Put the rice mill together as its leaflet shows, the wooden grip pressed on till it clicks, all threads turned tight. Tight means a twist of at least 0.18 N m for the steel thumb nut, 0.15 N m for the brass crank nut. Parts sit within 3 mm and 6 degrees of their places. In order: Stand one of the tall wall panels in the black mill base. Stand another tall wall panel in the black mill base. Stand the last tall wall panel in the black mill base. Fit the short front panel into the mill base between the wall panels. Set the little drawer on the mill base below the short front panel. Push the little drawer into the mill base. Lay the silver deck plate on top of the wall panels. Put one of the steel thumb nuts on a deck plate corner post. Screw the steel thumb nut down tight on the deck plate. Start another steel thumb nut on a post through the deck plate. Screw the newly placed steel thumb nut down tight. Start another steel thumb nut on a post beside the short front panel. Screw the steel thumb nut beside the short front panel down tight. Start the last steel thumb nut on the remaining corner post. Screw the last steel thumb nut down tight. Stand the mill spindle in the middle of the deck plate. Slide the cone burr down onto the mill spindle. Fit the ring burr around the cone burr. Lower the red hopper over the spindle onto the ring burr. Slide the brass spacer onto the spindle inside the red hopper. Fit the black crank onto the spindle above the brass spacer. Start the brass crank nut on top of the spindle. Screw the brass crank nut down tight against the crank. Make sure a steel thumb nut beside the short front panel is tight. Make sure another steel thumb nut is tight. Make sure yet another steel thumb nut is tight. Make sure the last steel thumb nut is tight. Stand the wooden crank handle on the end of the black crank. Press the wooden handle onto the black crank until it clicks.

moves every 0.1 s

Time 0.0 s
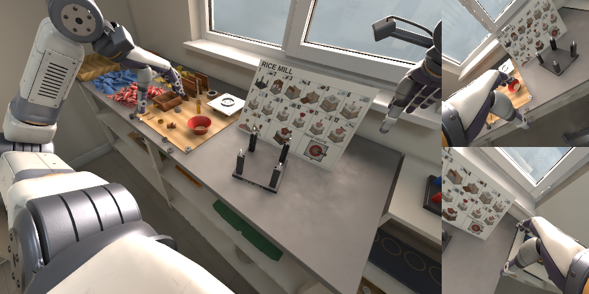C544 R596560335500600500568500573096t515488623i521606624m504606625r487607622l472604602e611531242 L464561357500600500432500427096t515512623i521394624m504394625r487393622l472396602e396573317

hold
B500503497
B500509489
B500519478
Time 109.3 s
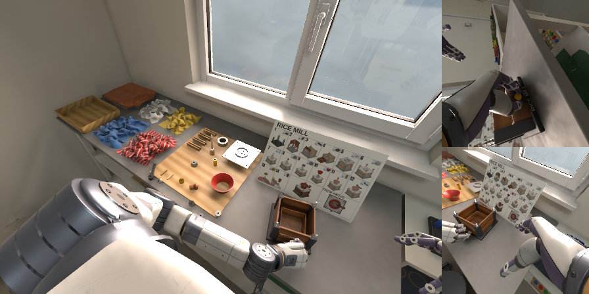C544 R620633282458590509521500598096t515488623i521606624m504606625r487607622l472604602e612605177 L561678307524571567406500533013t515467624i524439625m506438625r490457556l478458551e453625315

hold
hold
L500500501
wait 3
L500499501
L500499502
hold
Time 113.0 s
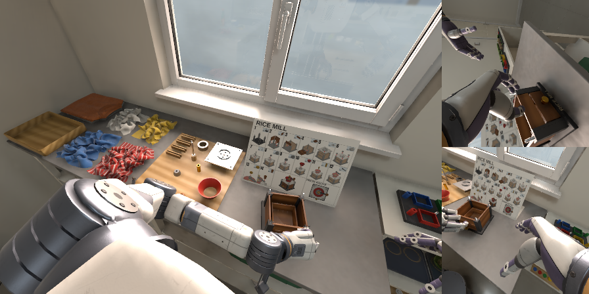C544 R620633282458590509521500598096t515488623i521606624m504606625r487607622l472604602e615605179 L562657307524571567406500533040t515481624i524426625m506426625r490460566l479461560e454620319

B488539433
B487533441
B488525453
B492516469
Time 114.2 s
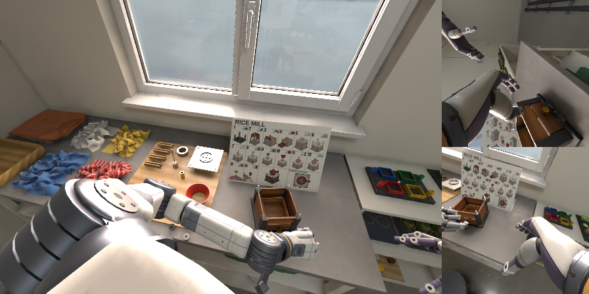C544 R620633282458590509521500598096t515488623i521606624m504606625r487607622l472604602e612605177 L562657307524571567406500533040t515481624i524426625m506426625r490460566l479461559e455620322

hold
hold
hold
R499499513500496500500 L499486500t500506500i500494500m500494500
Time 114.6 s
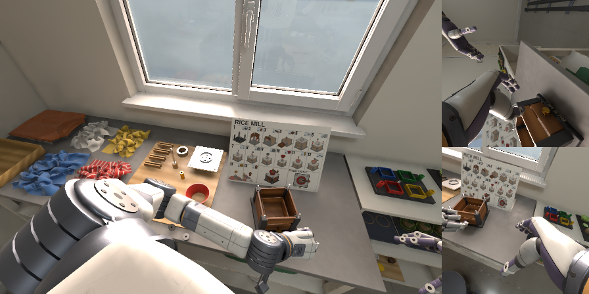C544 R620633282458590509521500598096t515488623i521606624m504606625r487607622l472604602e612605177 L561657307524571567406500533040t515481624i524426625m506426625r490460566l479461560e454620322

R499500528500492500500 L497474503499499500500t500518500i500482500m500482500
R499500546500486500500 L489469518496496500500t500525500i500478500m500475500
R499500556500483500500 L478476534493493499500i500483500
R498499562500482500500 L469483545491491499500i500490500
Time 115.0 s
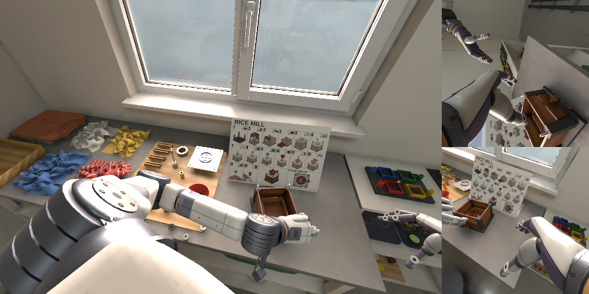C544 R619633299456590501502500600096t515488623i521606624m504606625r487607622l472604602e613605196 L556647315520574564404503527089t515505624i524402626m507401625r490460566l479461560e450616326

R496498559500483500500 L464489548490490499500
R496498548500485499500 L463491550489489499500e458463518
R498499534500489499500 L464492550489488499500e459460516
R501500518 L465492549490488499500
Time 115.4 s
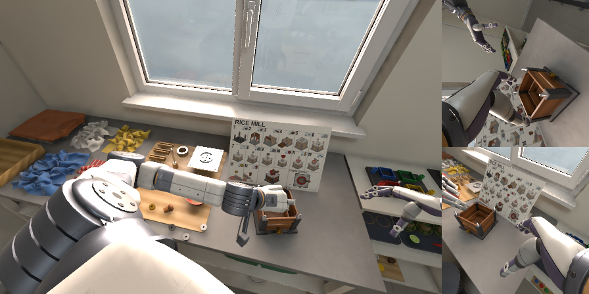C544 R619632316457590493484500599096t515488623i521606624m504606625r487607622l472604602e612599221 L542644334513583555401507512092t515507624i524399626m507400625r490460566l479461560e435603333

R501500507 L465493548490489499500
R501500500500500500500 L464493549490489499500
L464493550489489498500
L464493550489489498500
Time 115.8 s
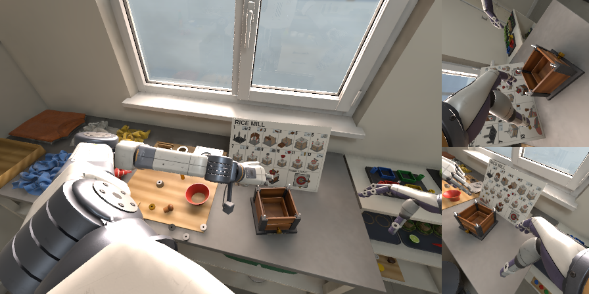C544 R619632317457590493483500599096t515488623i521606624m504606625r487607622l472604602e612598224 L528642352507589544401509497092t515507624i524399626m507400625r490460566l479461560e421587335

L464493552489489499500
L465493550490489499500
L464493551490488499500
L464493550489489499500
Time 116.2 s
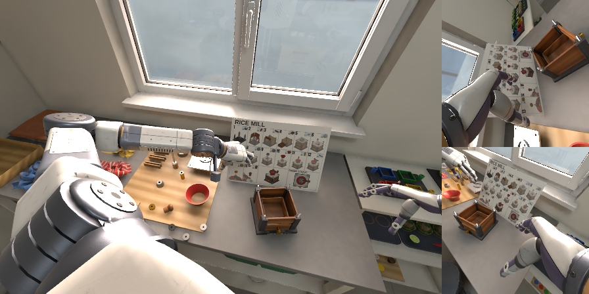C544 R619633317457590493483500599096t515488623i521606624m504606625r487607622l472604602e612598224 L516639369503594534402509483092t515507624i524399626m507400625r490460566l479461560e413573335

R500500500 L464493550489489499500
L464493550489489499500
L463494550489489499500
L464493550489489499500
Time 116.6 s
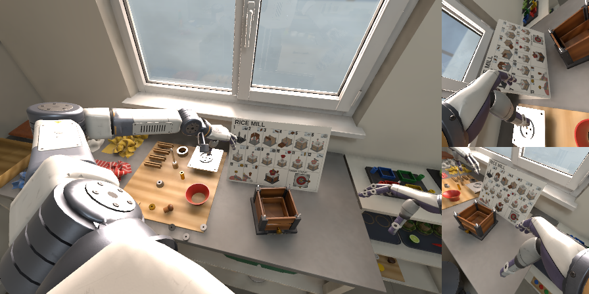C544 R619633317457590493483500599096t515488623i521606624m504606625r487607622l472604602e612598224 L502637388500598520406507467092t515507624i524399626m507400625r490460566l479461560e410566335

L464495550489489499500
L464498550490489499500
L466506548490489499500
L472523539492491499500
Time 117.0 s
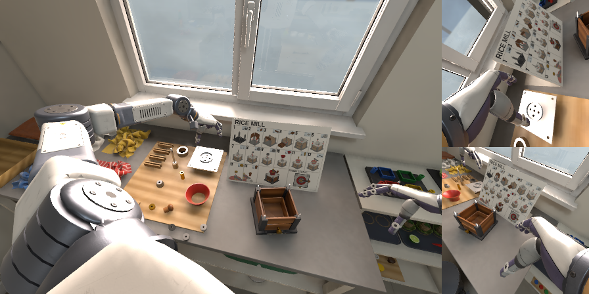C544 R619633317457590493483500599096t515488623i521606624m504606625r487607622l472604602e612598224 L488636406500600506412503453092t515507624i524399626m507400625r490460566l479461560e412568336

L480540529494493499500
L489554515e520526507
L495557506e519529504
L499548501e515524501
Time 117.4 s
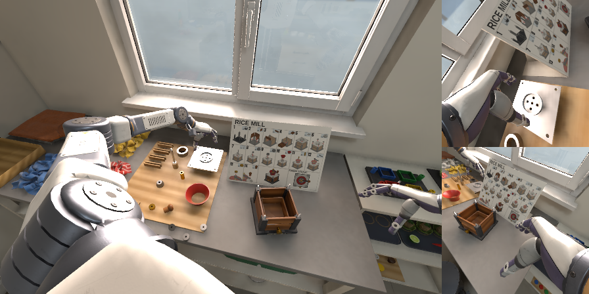C544 R619633317457590493483500599096t515488623i521606624m504606625r487607622l472604602e612598224 L483656414501600501415501448092t515507624i524399626m507400625r490460566l479461560e420578338

L500536499
L500519500
hold
L500501500500500500500
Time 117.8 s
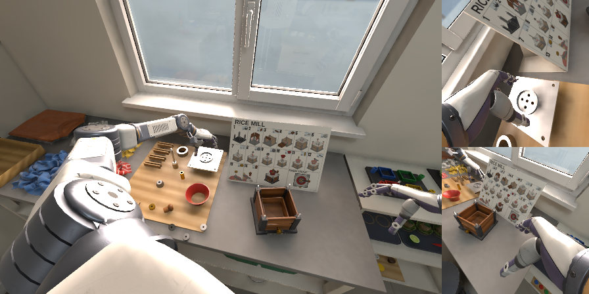C544 R619632317457590493483500599096t515488623i521606624m504606625r487607622l472604602e612598224 L483663414501600501415501448092t515507624i524399626m507400625r490460566l479461560e423584338

hold
hold
L500507499
L500515499
L500521498
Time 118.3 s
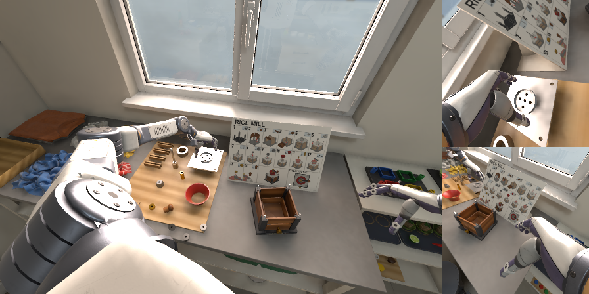C544 R619632317457590493483500599096t515488623i521606624m504606625r487607622l472604602e612598224 L483667413501600501415501448092t515507624i524399626m507400625r490460566l479461560e424585338

L500520500
L500518500
L500514500
L500508499
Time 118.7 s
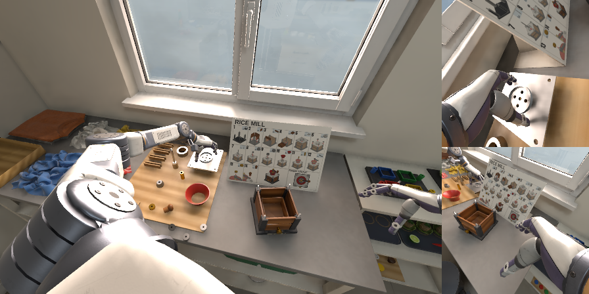C544 R619632317457590493483500599096t515488623i521606624m504606625r487607622l472604602e612598224 L483673413501600501415501448092t515507624i524399626m507400625r490460566l479461560e427590337

hold
hold
hold
Lt500494500i500505500m500506500
Lt500488500i500511500m500512500
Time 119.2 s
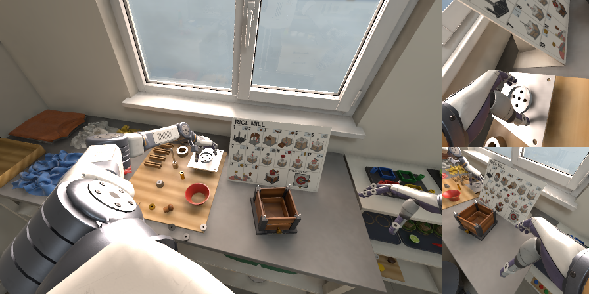C544 R619632317457590493483500599096t515488623i521606624m504606625r487607622l472604602e612598224 L483673413501600501415501448085t515503625i524403626m507403625r490460566l479461560e427590337

Lt500488500i500510500m500512500
Lt500489500i500510500m500512500
Lt500489500i500510500m500511500
Lt499500500i500510500m500499500
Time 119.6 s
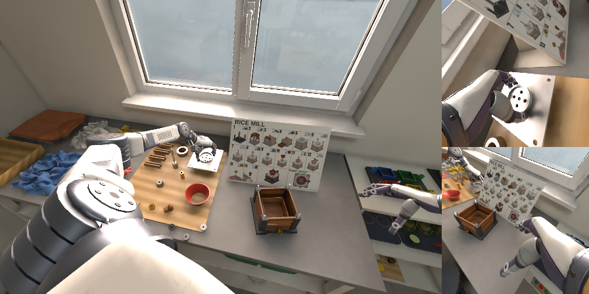C544 R619632317457590493483500599096t515488623i521606624m504606625r487607622l472604602e612598224 L483673413501600501415501448066t515495624i524413626m506413626r490460566l479461560e427590337

Lt500484499i499504500m500506499r500500499l500500499
Lt502466495i498510499m499514497r500500497l500500497
Lt504453489i498517498m499521495l501500497
Li498519498r500500497
Lt503455489i498522498m500524495r499500497l501499497
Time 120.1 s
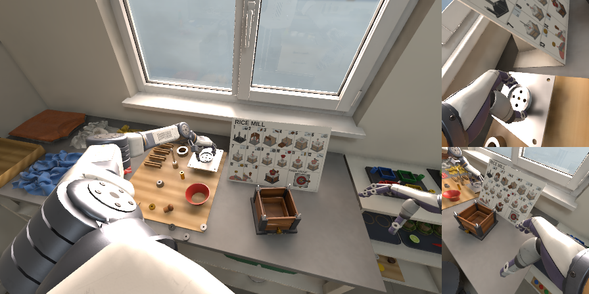C544 R619632317457590493483500599096t515488623i521606624m504606625r487607622l472604602e612598224 L483673413501600501415501448064t516492624i524413626m506413625r491460563l479461557e427590337

hold
Lr500500497l500500498
Lr500499497l500500498
L500493500
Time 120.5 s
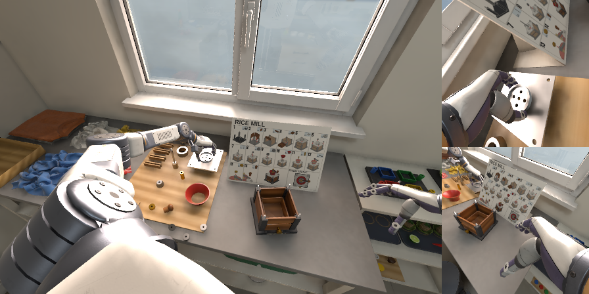C544 R619632317457590493483500599096t515488623i521606624m504606625r487607622l472604602e612598224 L483673413501600501415501448063t516492625i523414626m506413625r490459559l479460553e427590337

L500480500
L500462501r500499498l500499498
L500447501
L500437499
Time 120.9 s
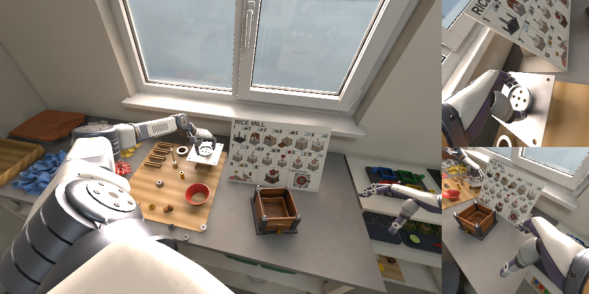C544 R619632317457590493483500599096t515488623i521606624m504606625r487607622l472604602e612598224 L483660413500600501415501448063t516492625i523414626m506413625r490458557l478459551e422583337

L500434499t502455488r499499499l500499499
L500434499
L500436500
L500437500
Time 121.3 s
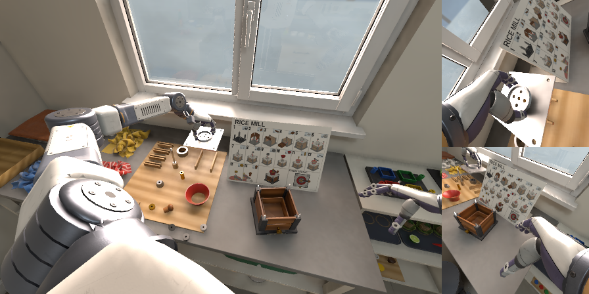C544 R619632317457590493483500599096t515488623i521606624m504606625r487607622l472604602e612598224 L483635413501600501415501448063t515492624i523413626m506413625r489457556l478458551e415571337

L500437500
L503438497
L508438492
L517449483500498500500
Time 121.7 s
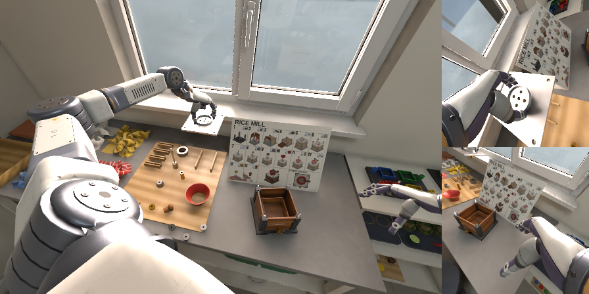C544 R619632317457590493483500599096t515488623i521606624m504606625r487607622l472604602e612598224 L485613411501600501415501448063t514492624i524413626m506413625r489457556l478458551e412564336

L528465471500497500500
L537488462500496500500e497492499
L541505459500496500500
L541516459500495500500
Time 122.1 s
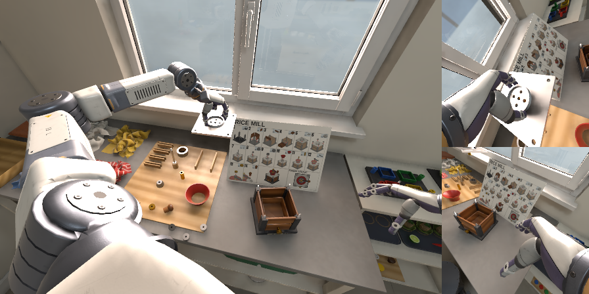C544 R619632317457590493483500599096t515488623i521606624m504606625r487607622l472604602e612598224 L498609398500600501418501443063t514492624i524413626m506413625r489457556l478458551e411561336

L541521460499496500500
L541523460499496499500
L540523460499496499500
L540523459500495500500
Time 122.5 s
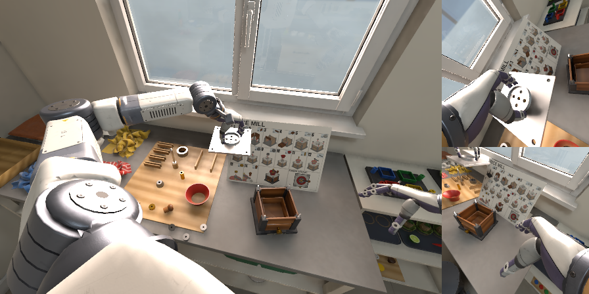C544 R619632317457590493483500599096t515488623i521606624m504606625r487607622l472604602e612598224 L513618383501600500421501439063t514492624i524413626m506413625r489457556l478458551e415567338

L540522459500495500500
L541522459500496500500
L540522460500496500500
L540522460500496500500
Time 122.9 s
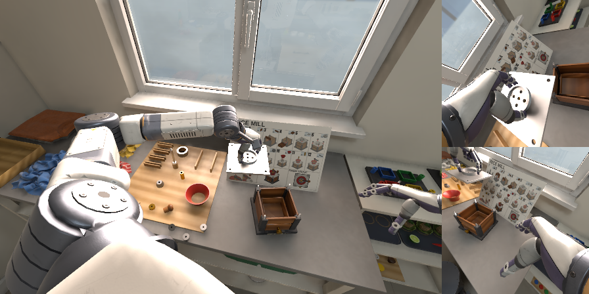C544 R619632317457590493483500599096t515488623i521606624m504606625r487607622l472604602e612598224 L529628367500600500425500434063t514492624i524413626m506413625r489457556l478458551e425578342

L540522460499495500500e538532505
L540522460499496500500e542532503
L540521460500496500500e543532500
L540522460500496500500e545533496
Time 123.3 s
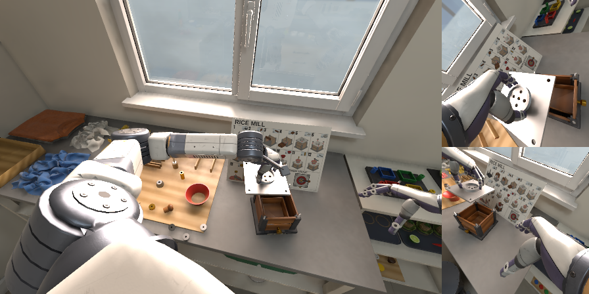C544 R619633317457590493483500599096t515488623i521606624m504606625r487607622l472604602e612598224 L544636352500600500429500430063t514492624i524413626m506413625r489457556l478458551e441590343

L539523460500496500500e546532493
L531525468500497500500e537527491
L518527481500498500500e521520491
L506522493e508511493
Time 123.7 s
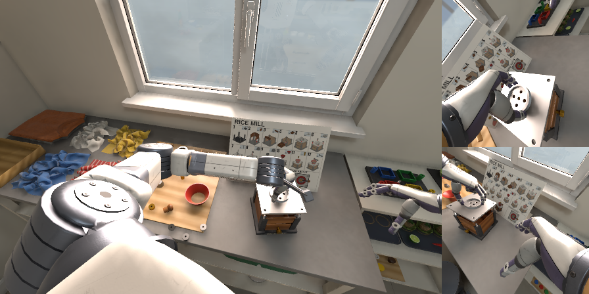C544 R618633317457590493483500599096t515488623i521606624m504606625r487607622l472604602e611598224 L554647342500600500431500427063t514492624i524413626m506413625r489457556l478458551e454601340

hold
L499502499
hold
hold
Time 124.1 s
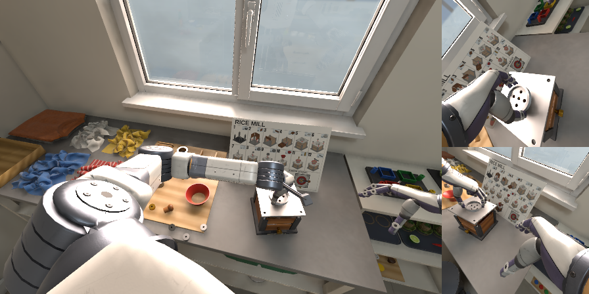C544 R619632317457590493483500599096t515488623i521606624m504606625r487607622l472604602e612598224 L555649341500600499431500427063t514492624i524413626m506413625r489457556l478458551e455602338

hold
hold
hold
L499497500t504455488m500525494r500499500
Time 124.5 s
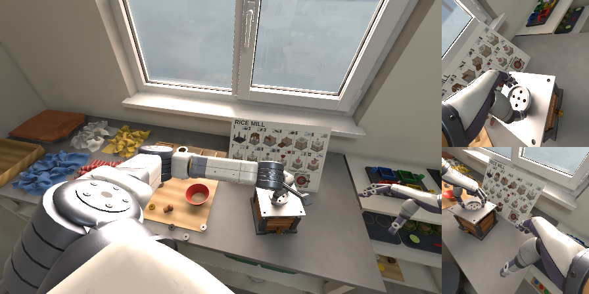C544 R619633317457590493483500599096t515488623i521606624m504606625r487607622l472604602e612598224 L554649341500600499431500427063t514492624i524413626m506413625r489457556l478458551e455602339

hold
L500497500
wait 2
L501500499501499500500
L501502498501498501500
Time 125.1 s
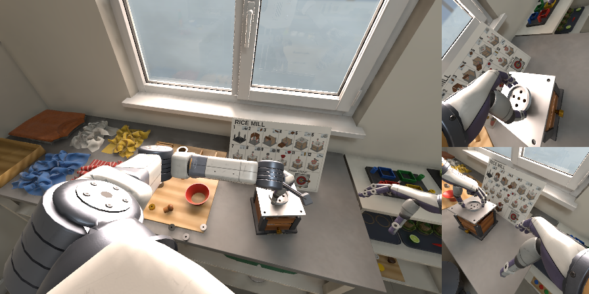C544 R619633317457590493483500599096t515488623i521606624m504606625r487607622l472604602e612598224 L555649342500600500432500427063t515492624i524413626m506413625r490457556l478458551e455602339

L501504497501498501500
L501505499
L500506500
L499506500
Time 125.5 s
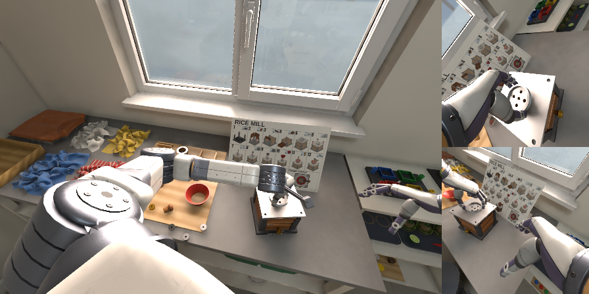C544 R619633317457590493483500599096t515488623i521606624m504606625r487607622l472604602e611598224 L555651341499600501433500426063t515492624i524413626m506413625r490457556l478458551e456604338

L499503499
hold
hold
L500502500
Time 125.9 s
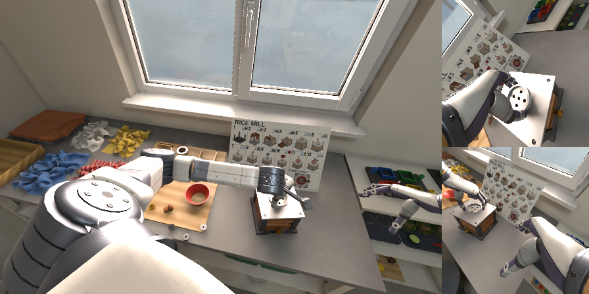C544 R619633317457590493483500599096t515488623i521606624m504606625r487607622l472604602e611598224 L555652341499600501433500426063t515492624i524413626m506413625r490457556l478458551e456604337

L500506500
L500509500
L500508500
L500504499
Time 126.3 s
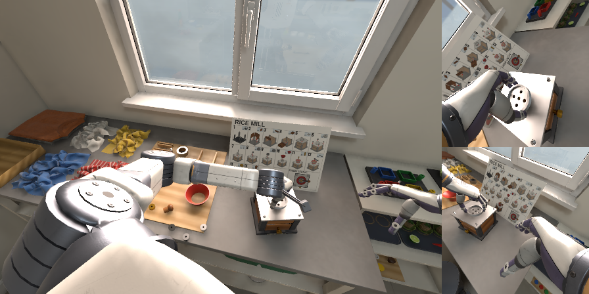C544 R619633317457590493483500599096t515488623i521606624m504606625r487607622l472604602e612598224 L555656341499600501433500426063t515492624i524413626m506413625r490457556l478458551e456605336

L500501499
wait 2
L500500499t502476497i499511499m500513498
Lt500501500i500501500m500501500
Lt500502500i500498500m500498500
